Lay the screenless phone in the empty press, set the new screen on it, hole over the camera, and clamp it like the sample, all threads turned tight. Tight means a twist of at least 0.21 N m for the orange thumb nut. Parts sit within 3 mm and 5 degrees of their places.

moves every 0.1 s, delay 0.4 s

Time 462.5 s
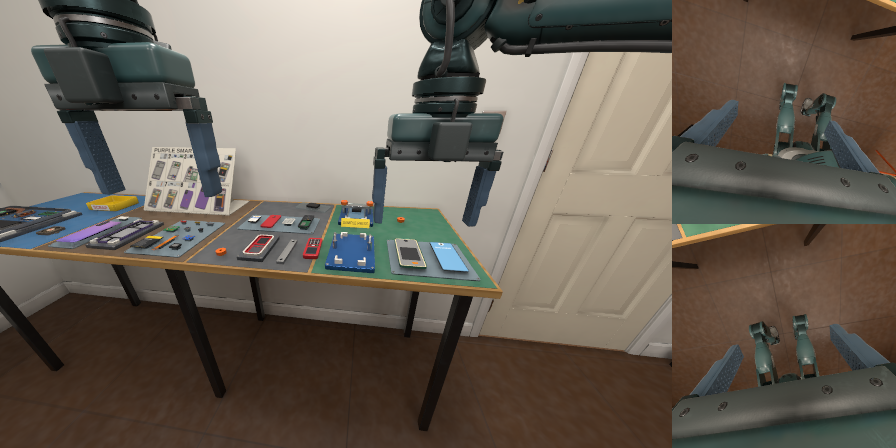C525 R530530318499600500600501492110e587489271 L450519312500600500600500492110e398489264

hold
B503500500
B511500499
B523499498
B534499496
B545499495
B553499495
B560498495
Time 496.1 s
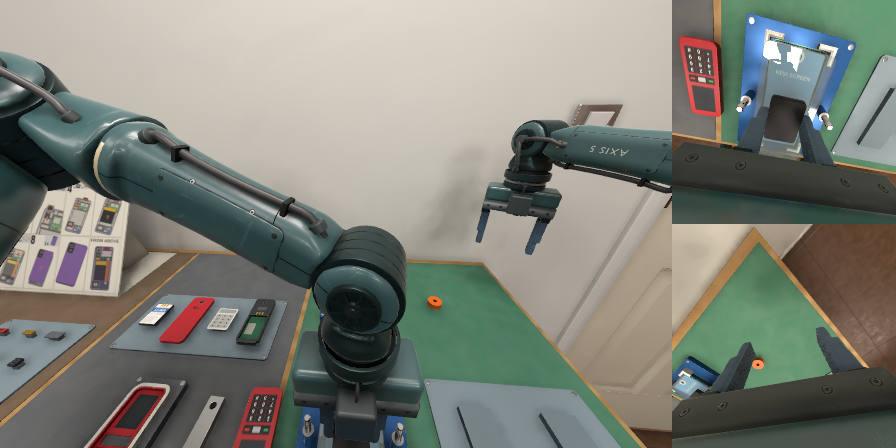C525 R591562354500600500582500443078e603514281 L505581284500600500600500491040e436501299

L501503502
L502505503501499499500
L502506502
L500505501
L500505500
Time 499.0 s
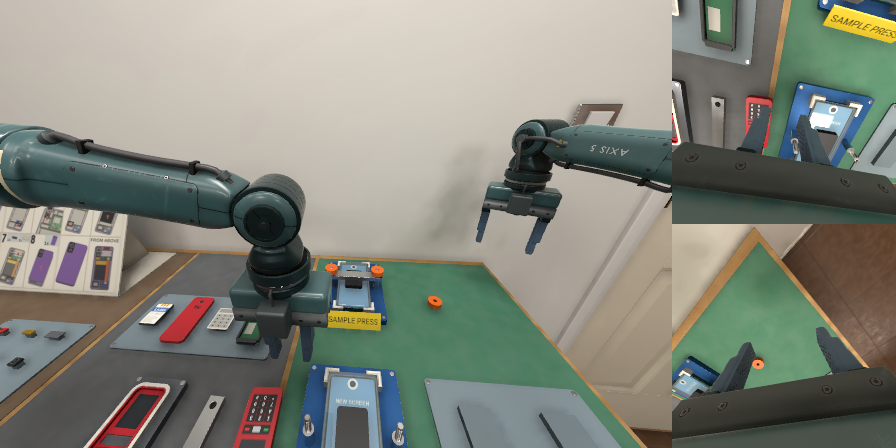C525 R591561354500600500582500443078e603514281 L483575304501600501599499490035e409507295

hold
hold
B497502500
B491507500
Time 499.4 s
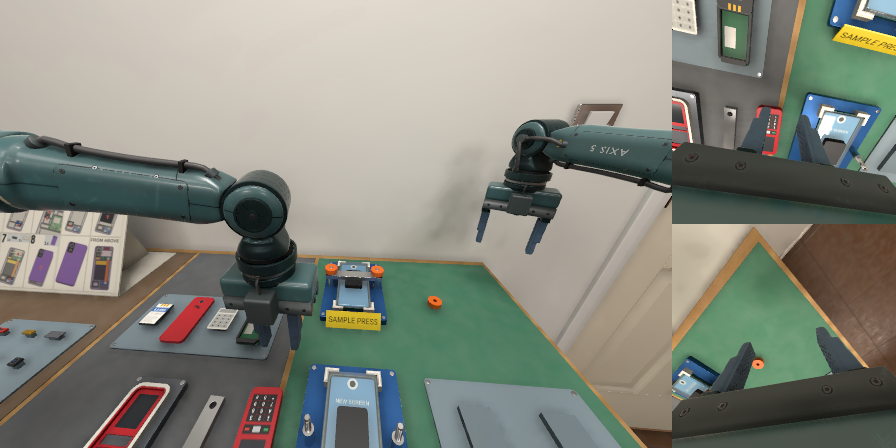C525 R591561354500600500582500443078e603514281 L479575307500600501599500489035e407508294

B483515500
B475523500
B469529500
B465532500
B465532500
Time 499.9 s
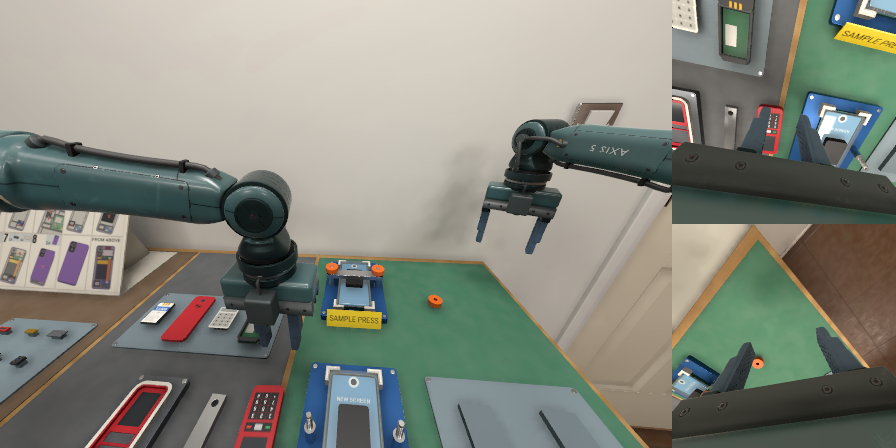C525 R591562354500600499582500443078e603514281 L479575307500600501599500489035e407508293

B467530500
B472526499
B478520499
B486513500
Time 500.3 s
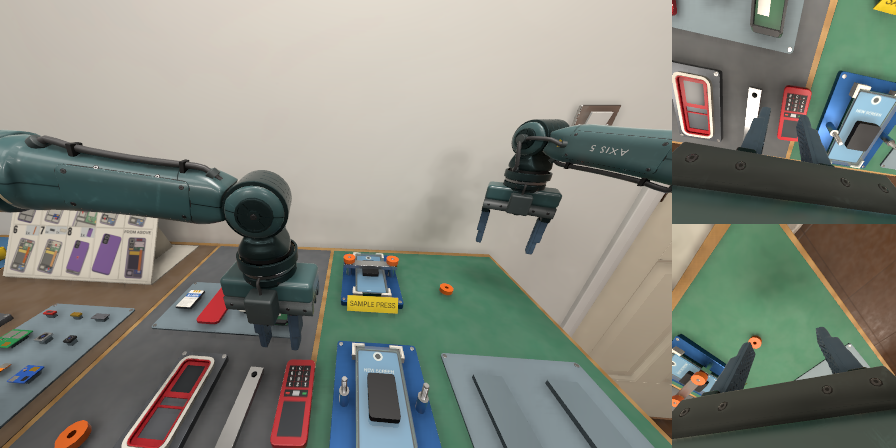C525 R591561354500600500582500443078e603514281 L480575307500600501599500489035e407508294

hold
hold
hold
hold
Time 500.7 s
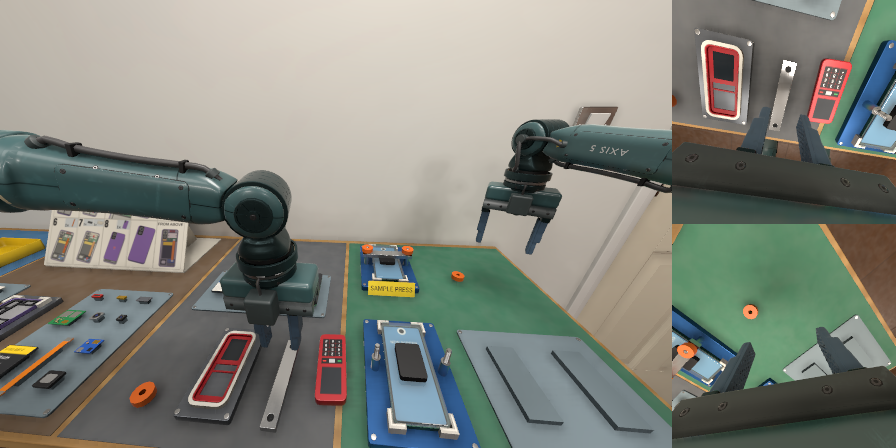C525 R591561354500600500582500443078e603514281 L480575307500600501599500489035e407508294

hold
hold
L501509501
L502519501
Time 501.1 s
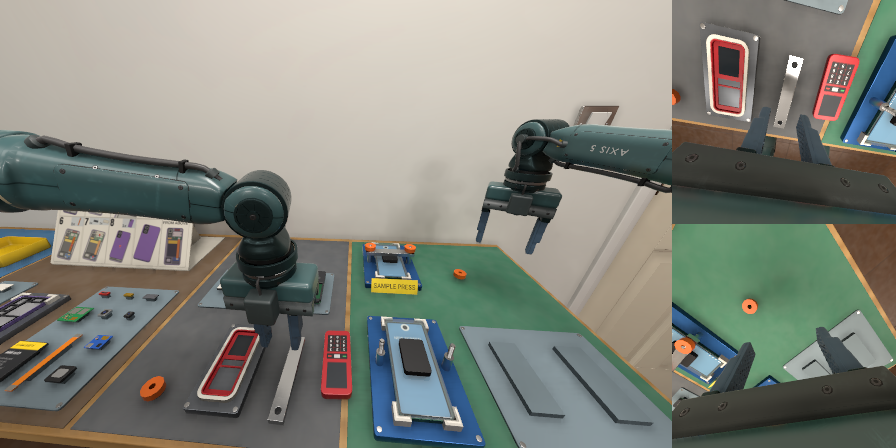C525 R591562354500600500582500443078e603514281 L480575307500600501599500489035e407508293

L502522501
L502519501
L501512500
L501507500
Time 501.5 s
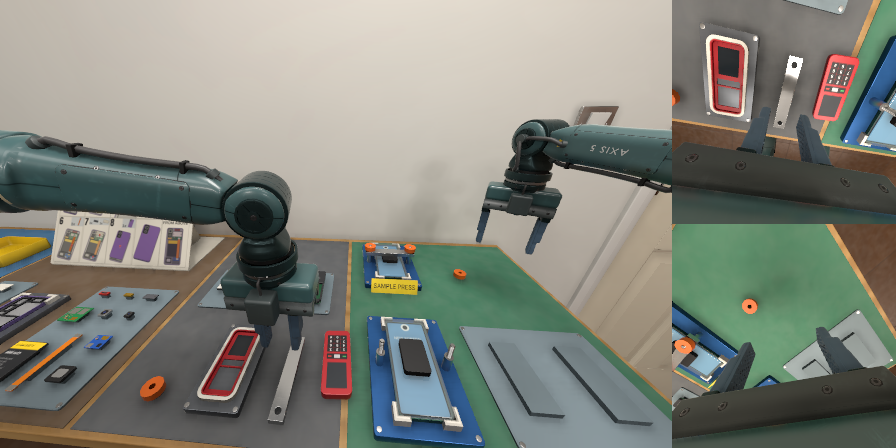C525 R591561354500600500582500443078e603514281 L480576307500600501599500489035e407508294

hold
L500501500
hold
hold
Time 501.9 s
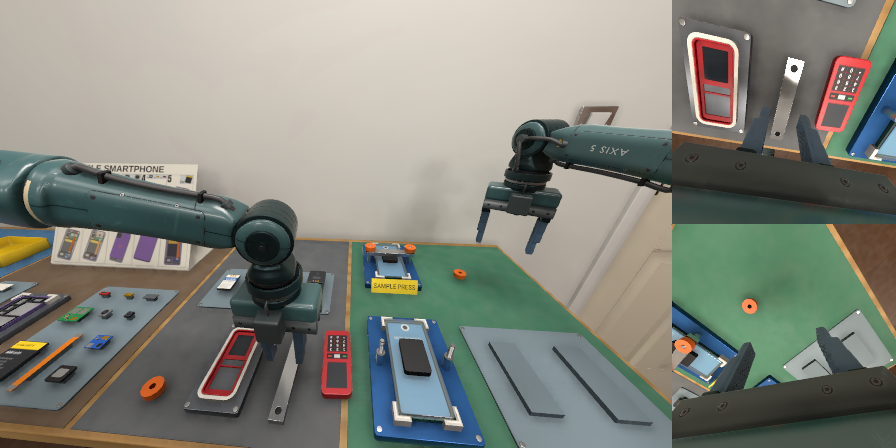C525 R591561354500600500582500443078e603514281 L480584307500600501599500489035e408512297

L500511501
L500521501500499500500
L500525500e504508506
L500522500e504506505
L500513500
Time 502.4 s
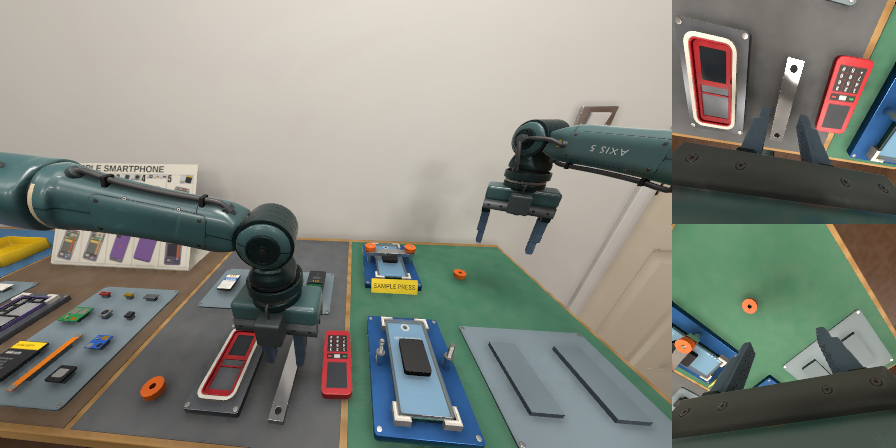C525 R591561354500600500582500443078e603514281 L481585307500600501599500489035e409512297

L500505500
hold
L500500500500500500466
hold
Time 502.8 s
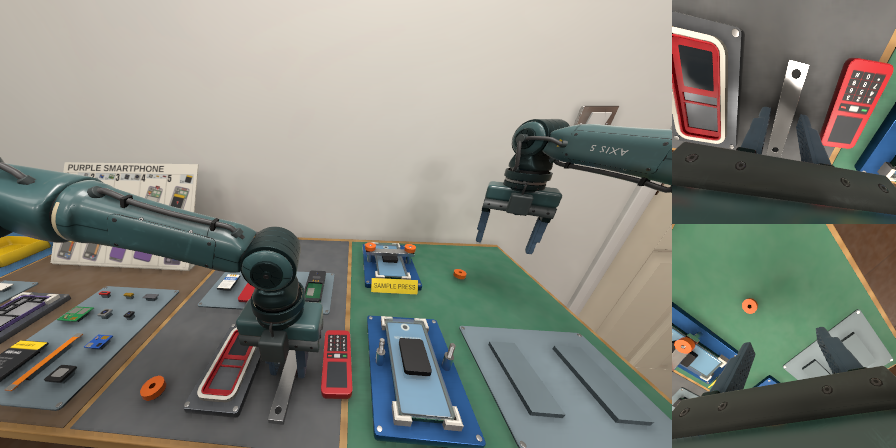C525 R591561354500600500582500443078e603514281 L481594308500600501600500490035e410515300

hold
hold
hold
hold
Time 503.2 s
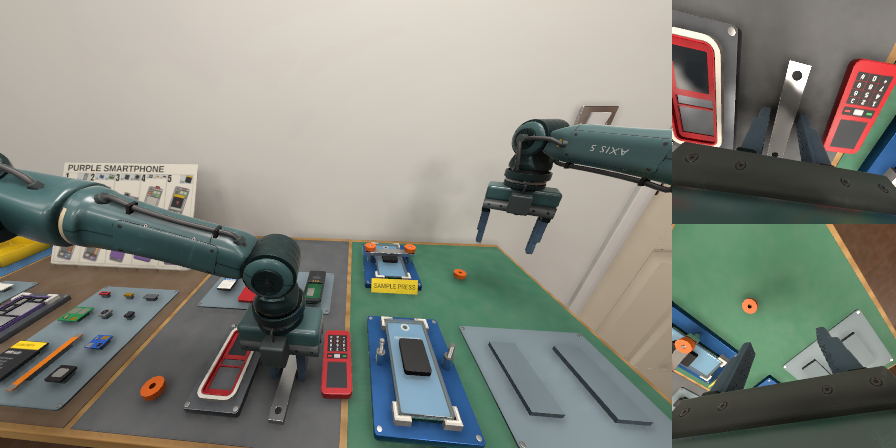C525 R591561354500600500582500443078e603514281 L481595308500600501600500490035e410516300

L500498500
L500490500
L500481500
L500476500
L500478500
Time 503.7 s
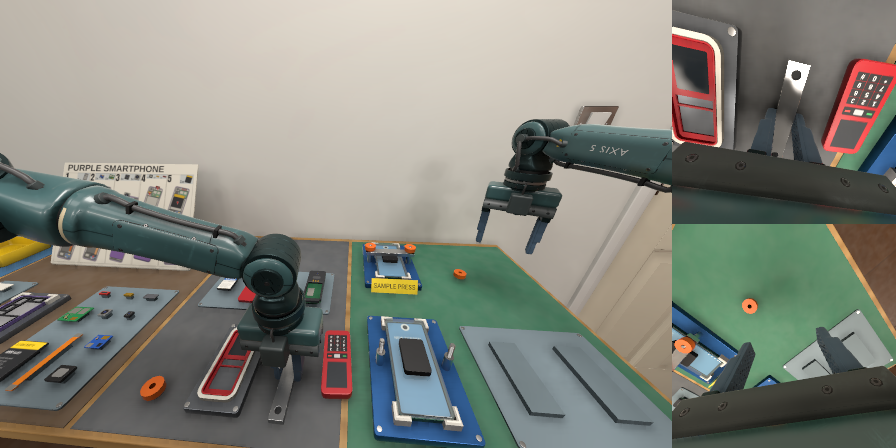C525 R591561354500600500582500443078e603514281 L481595308500600501600500490021e410516300

L500486500
hold
L500499500
hold
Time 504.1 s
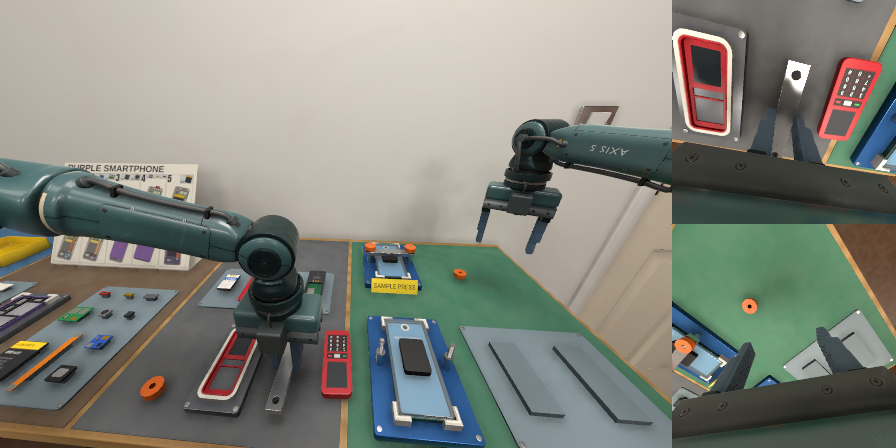C525 R591561354500600500582500443078e603514281 L481587307500600501600500490021e409513298

L500498500
L501488500500501500500
L503478500500502500500
L507475500500508500500e505489497
L512479500500515500500e510491500
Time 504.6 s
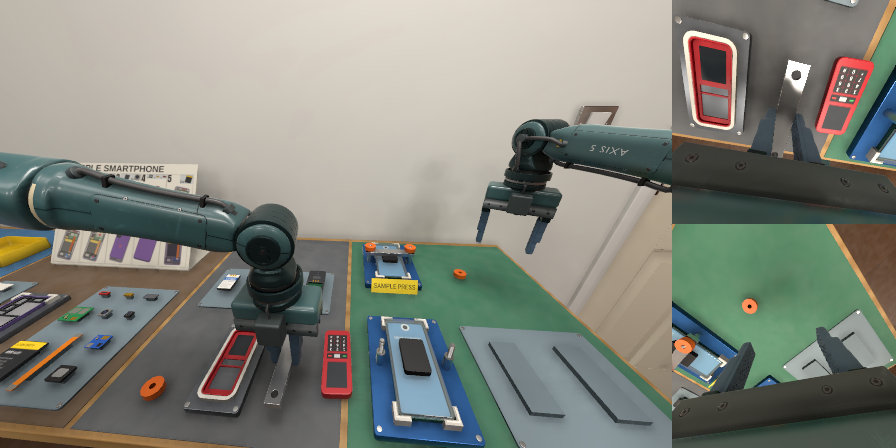C525 R591561354500600500582500443078e603514281 L481585307500600501600500490021e409512297

L517485501500519500500e514494504
L521491501500520500500
L523495500500519500500
L523497500500519500500
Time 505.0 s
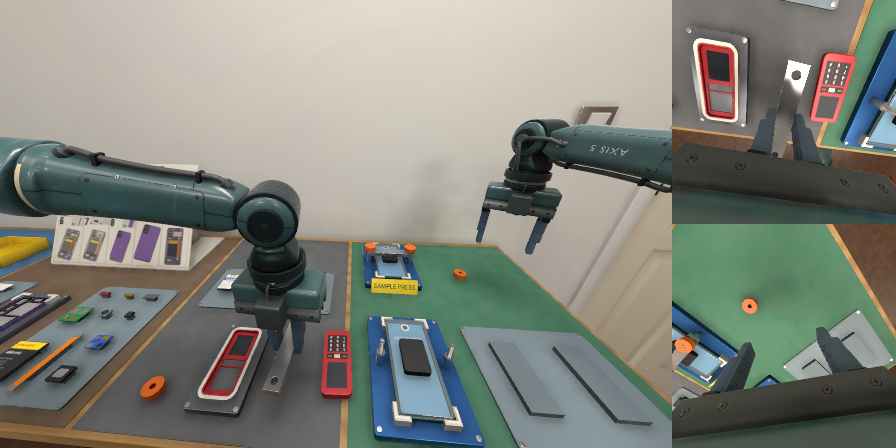C525 R591561354500600500582500443078e603514281 L483577308500600501598500482021e409509296

L523497501500519500500
L523498501500519500500
L523498501500519500500
L523498501500519500500e521501506
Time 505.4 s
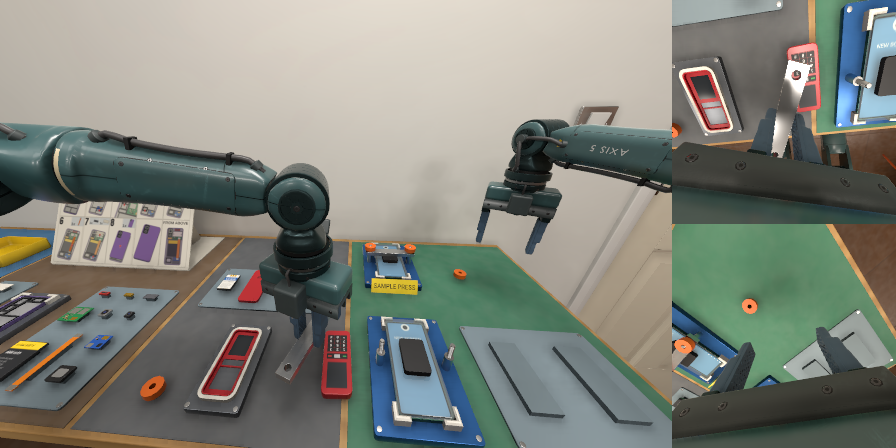C525 R591561354500600500582500443078e603514281 L491573308500600501589500455021e417508299

L523497501500519499500e521500505
L523497500500519499500
L523498501500519500500
L523498501500519500500
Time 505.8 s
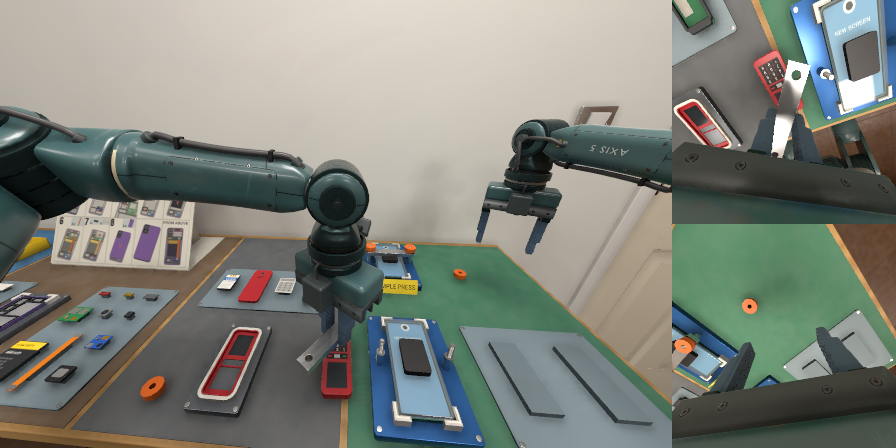C525 R591561354500600500582500443078e603514281 L501572308500600501573500432021e426509303

L523497501500519500500
L523497500500519500500
L523498501500519500500
L523498501500519500500
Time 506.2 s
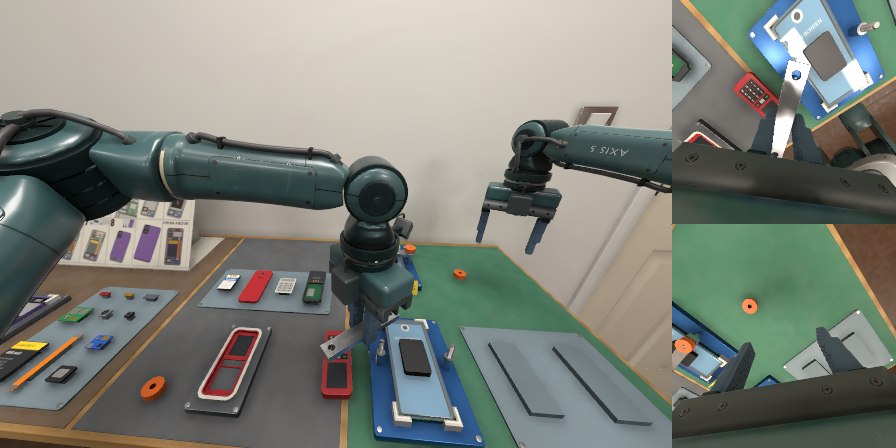C525 R591562354500600500582500443078e603514281 L511571309500600500551500414021e435510305

L523498501500519500500e523502499
L522498501501519500500
L521500500501518500500
L519505500500515500500
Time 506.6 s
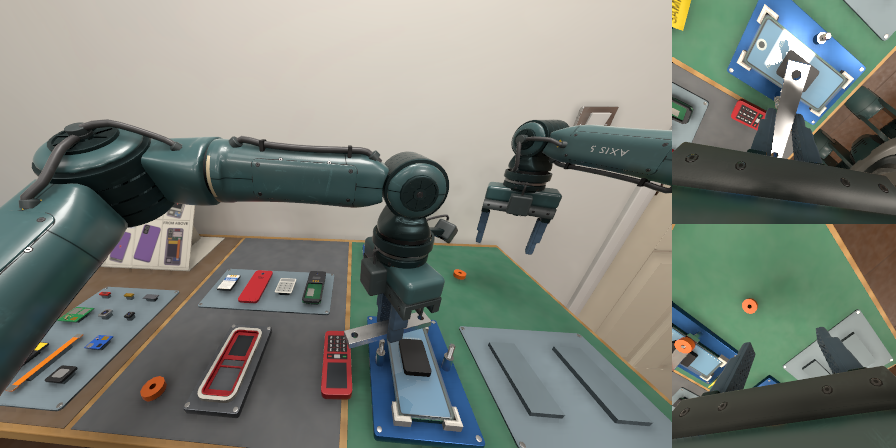C525 R591562354500600500582500443078e603514281 L521570309500600500526500403021e445513307

L512512501500510499500
L505516501
L501513500500501500500
L501508499
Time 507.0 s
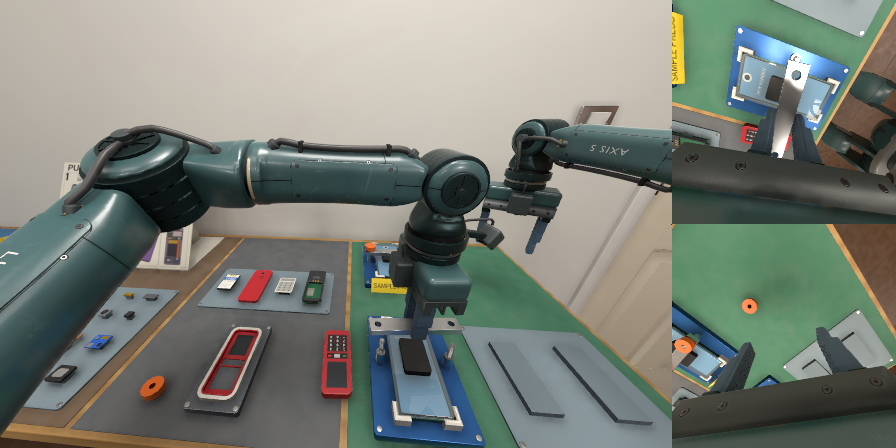C525 R591561354500600500582500443078e603514281 L530570309500600501499501400021e454514306

hold
hold
hold
L498502502
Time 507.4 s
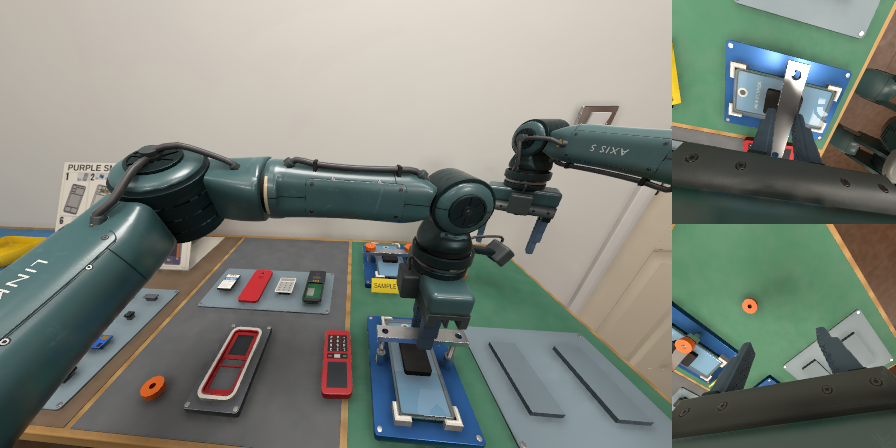C525 R591561354500600500582500443078e603514281 L532575309500600500492500400021e458518307

L497504503
L498505502
L500505501
L500505500
L500505500
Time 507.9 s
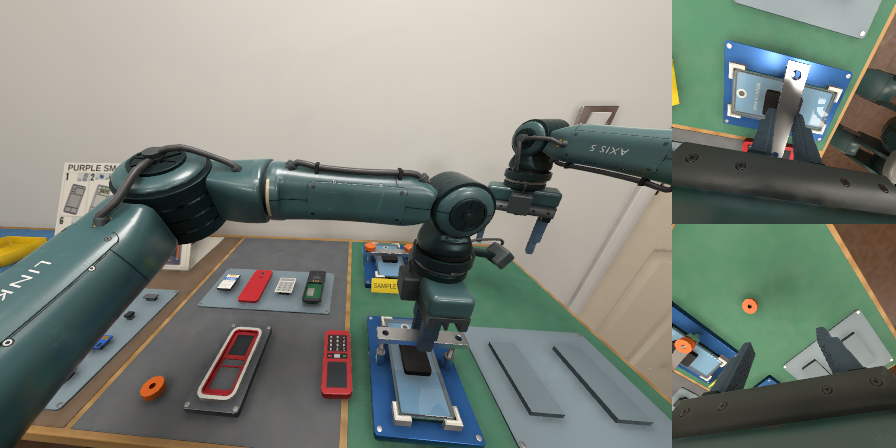C525 R591561354500600500582500443078e603514281 L532576310500600501493501400021e458518308

L500503500
hold
hold
L500504500
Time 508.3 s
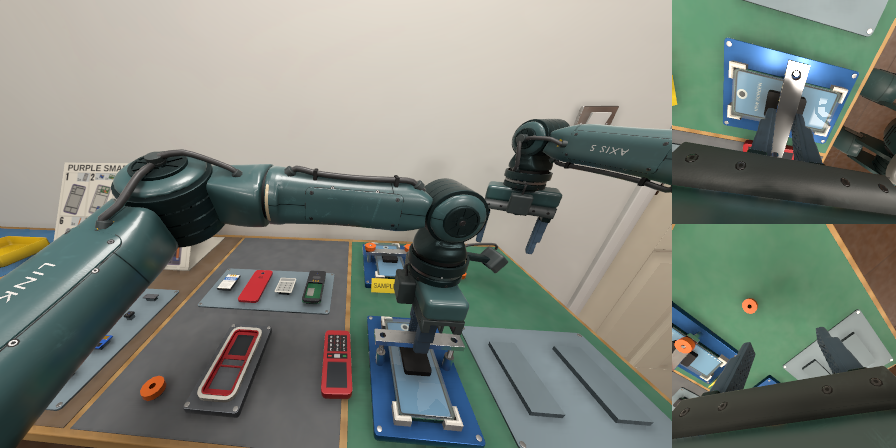C525 R591561354500600500582500443078e603514281 L532578310500600501493501400021e457519308

L500508500e500500500
L500511500
L500511500
L500509500
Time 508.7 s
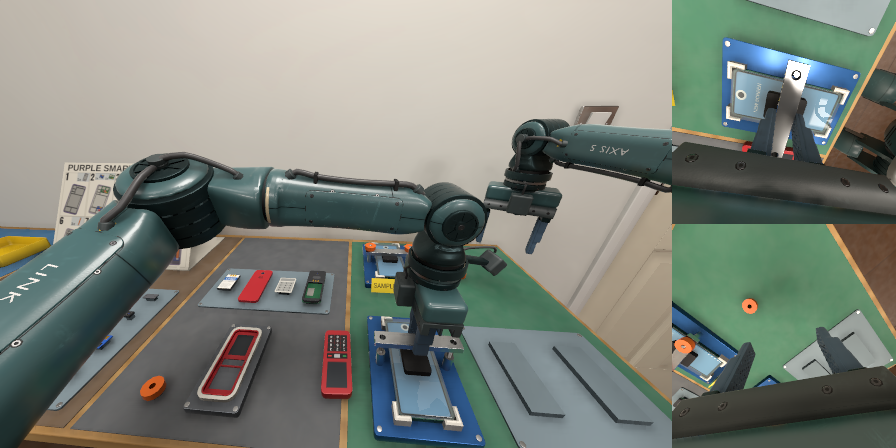C525 R591561354500600500582500443078e603514281 L532579310500600501493501400021e457520308

L500506500500500499513
L500504500
hold
hold
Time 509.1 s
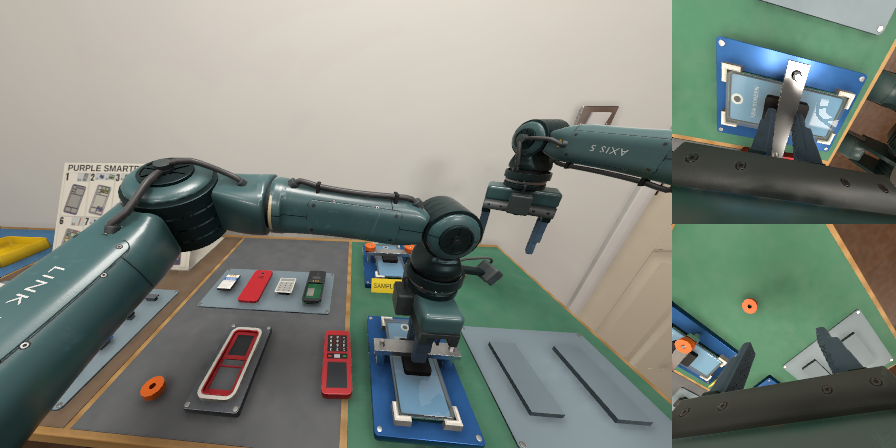C525 R591561354500600500582500443078e603514281 L532584310500600500493500400021e457521309

R500501501500500500495 L500497500
R496506507500501500500 L499487500
R492512514500502500500 L495477500500498500507
R487519523500504500495 L484476499500492500500
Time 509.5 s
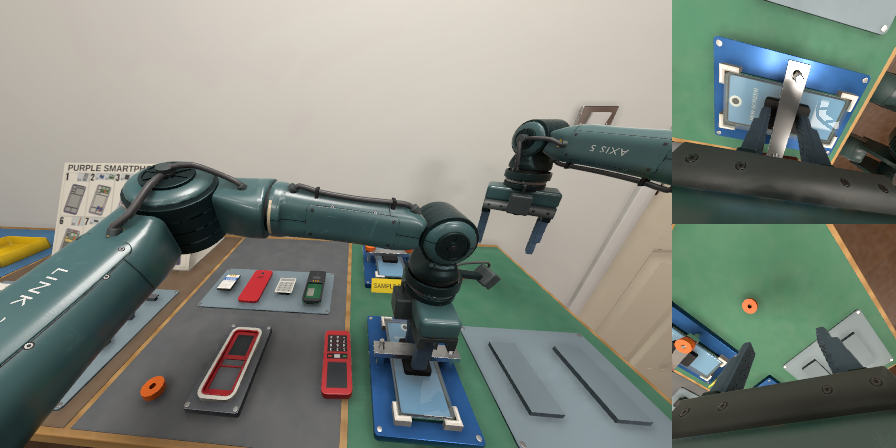C525 R591561354500600500582500443078e603514281 L532585310501600500493501400034e457522309

R485525530501505500500 L472480497500486501500
R484532529501506500495 L462488497500482500500e464485497
R487535523501506500500 L457495496500481500500
R493530514501504500495 L455499496500480500500
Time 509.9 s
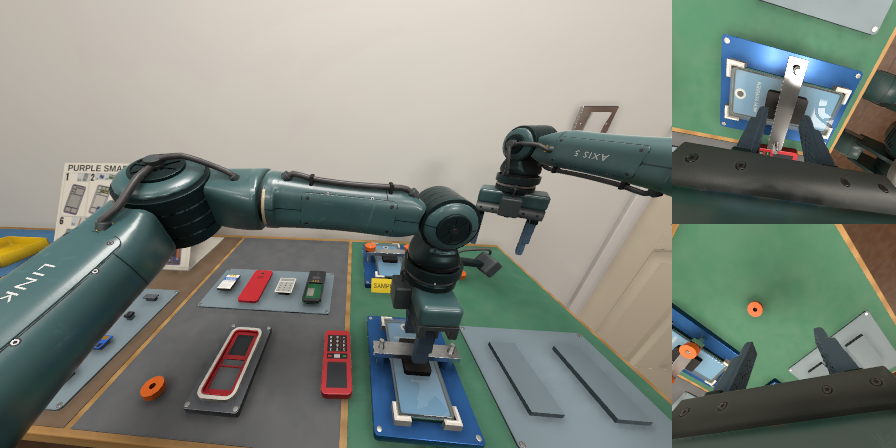C525 R589565358500600499581500441069e600515284 L530579310501600501495501400041e456520308

R498522506 L454501496500480500500
R500513502501501500495 L455500496500480501500e456495490
R500507500 L455500496499480501500e457495487
R500503500500500500495 L455500496499480500500
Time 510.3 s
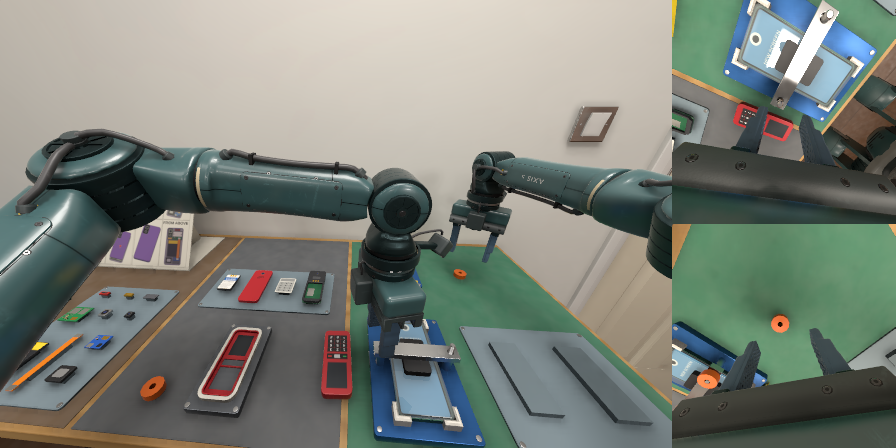C525 R583578369500600500575500434059e590524294 L514575308501600501521501402041e442514307

L455500496500481500500
R499500500500500500495 L455500496500481501500
L455500496500480501500
L455500496500480500500e458506474
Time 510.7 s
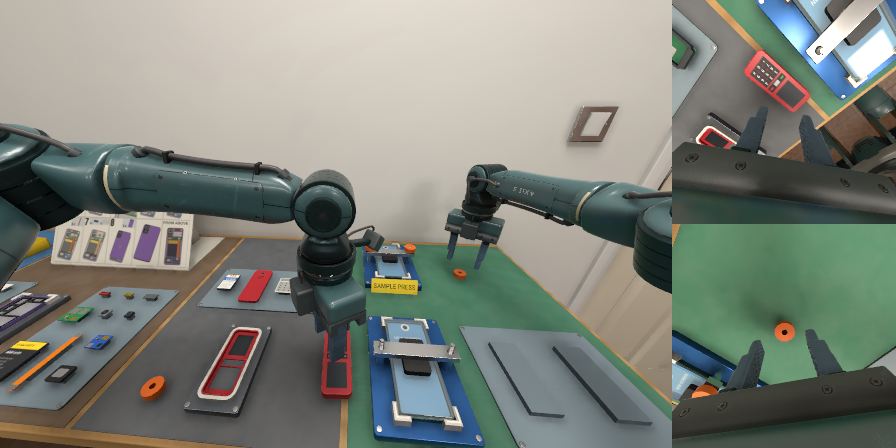C525 R583583370500600501575501433049e589527295 L495575307501600501549500413041e423513304

L455499496500481500500e459507471
L455499496499481500500e461511469
L455500496499480501500e463514468
R500500500500500500497 L455500496500480501500e466517466
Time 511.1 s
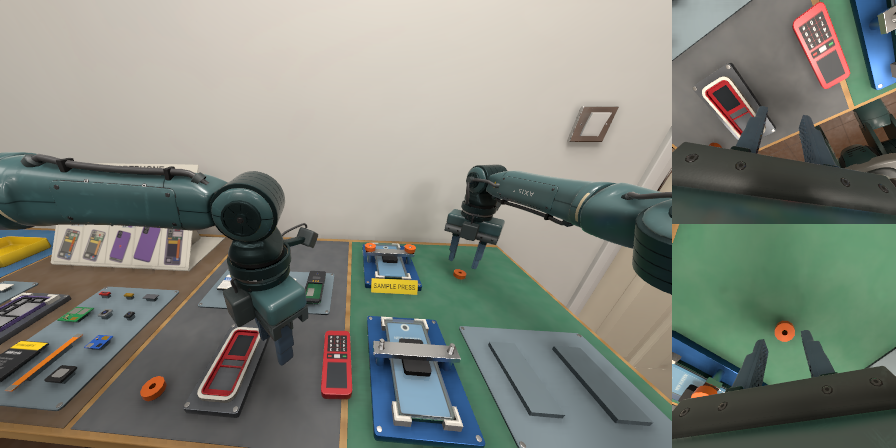C525 R583584370500600501575501433043e589527295 L476575305501600501572500430041e404514295

L455500496500480501500e468519464
L455500497500481500500e471522463
L456501497500481500500
L459506497500481500500
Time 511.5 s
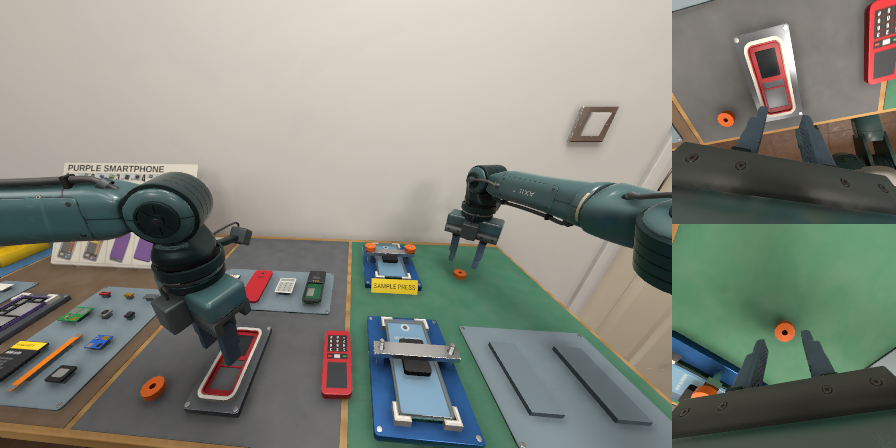C525 R583584370500600501575501433043e589527295 L456575303500600501589500454041e387519282

L463513497499482501500
L475520498499487501500
L489523499500493500500
L497516499
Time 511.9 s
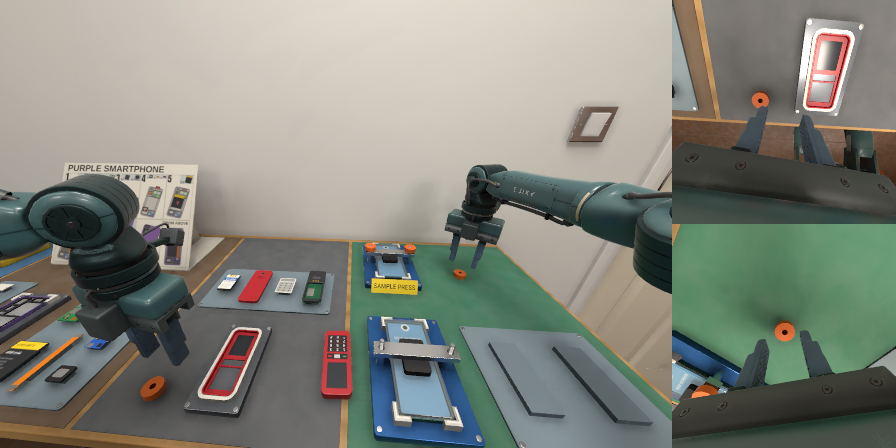C525 R583583370500600501575501433040e590527295 L438575302501600501598499481041e374529267

L499506500500499500500
hold
hold
hold
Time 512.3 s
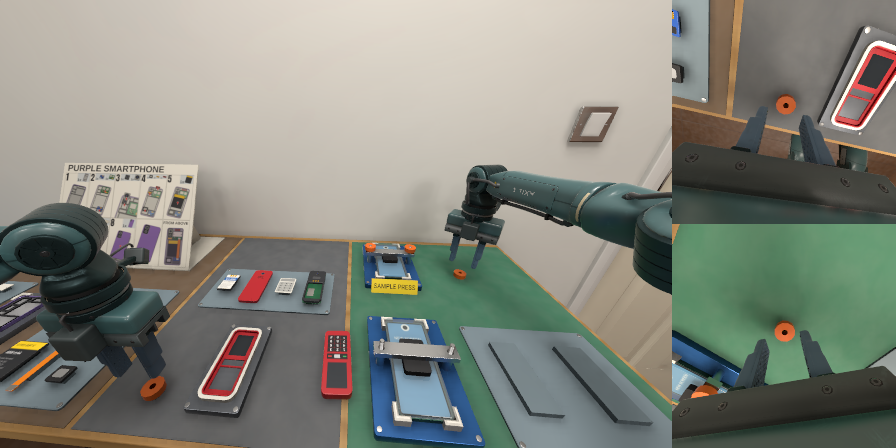C525 R583584370500600501575501433040e589527295 L429583301501600500600499497041e369538257

hold
hold
L501500501
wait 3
R500503500500497500500
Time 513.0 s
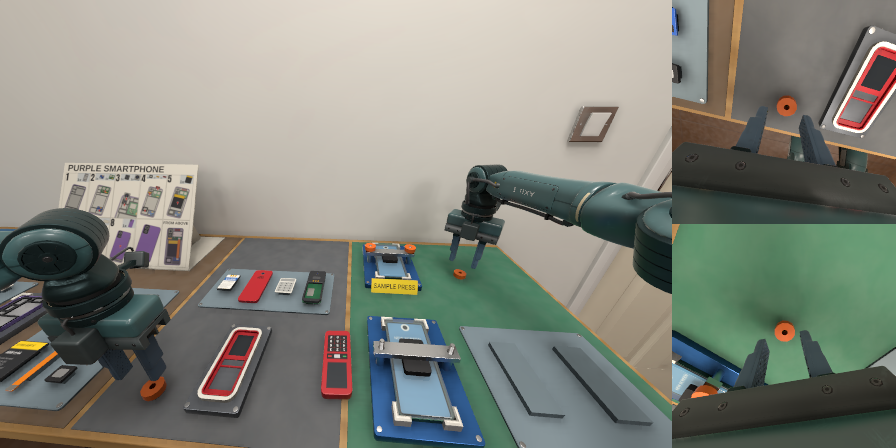C525 R583583370500600501575501433040e590527295 L429584301501600500600499497041e369538256

R500507499500493500500
R500509499500490500500
R500509499500488500500
R500511500500488500500
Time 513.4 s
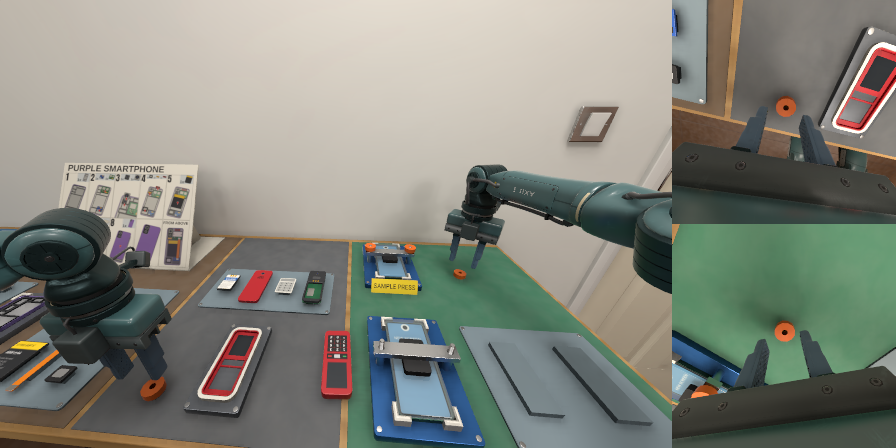C525 R583584370500600501575501434040e590527295 L429584301501600500600499497041e369538257

R500513500500490500500
R500515500500494500500
R500515499
R501510500
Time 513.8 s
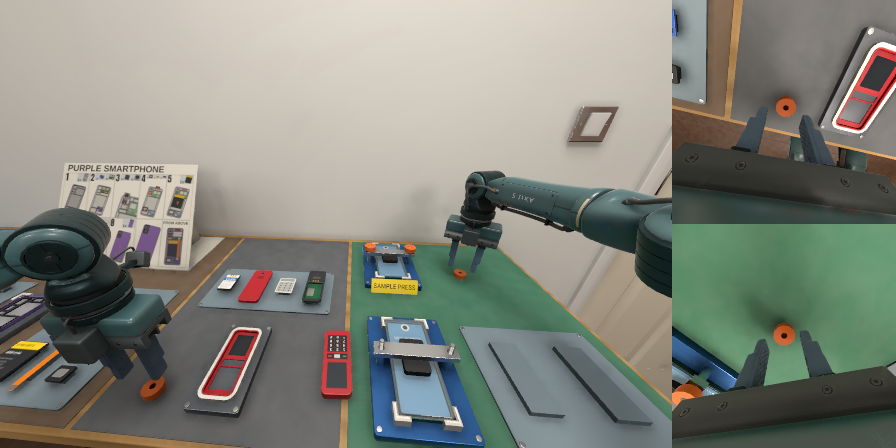C525 R583587370500600501584501446040e591529295 L429584301501600500600499497041e369538257

R501504500
hold
R499500500500500500460
R500500500
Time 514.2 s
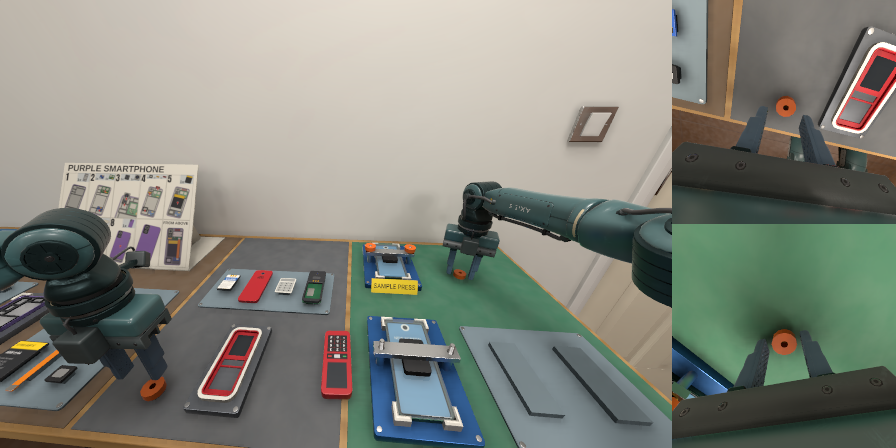C525 R582593370500600501588501452040e591531295 L429584301501600500600499497041e369538257

hold
hold
R500498500
R500490500
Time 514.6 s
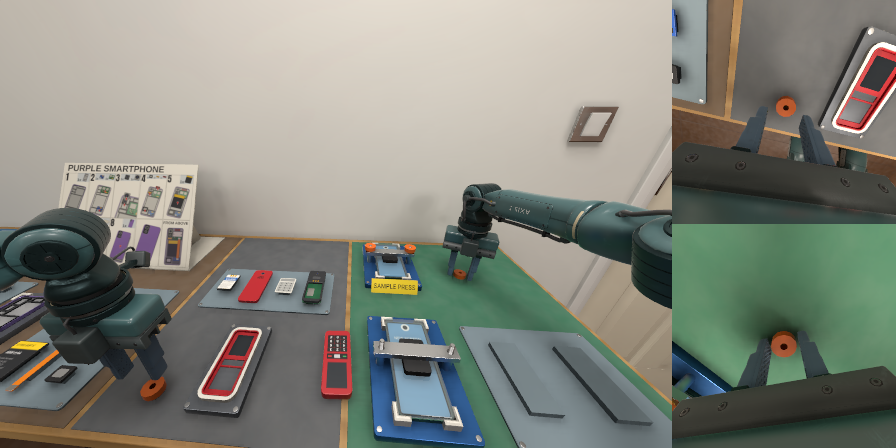C525 R583594370500600501588501452031e592532295 L429584301501600500600499497041e369538257

R500481500
R500476500
R500477500
R500486500
